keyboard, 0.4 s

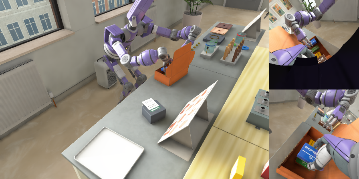R 242 830 1292, 0 100 0, 72 0 69, 53, tips 16 13 124, 23 81 125, 7 81 125, -11 43 56. L 398 787 1441, 0 100 0, 72 -1 69, 40, tips 16 -18 125, 24 -73 126, 6 -72 125, -10 -43 56. Base. Camera 925, -2 62 78, 100 3 0

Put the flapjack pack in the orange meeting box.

R> d2 f49 w1 x15 L> x15
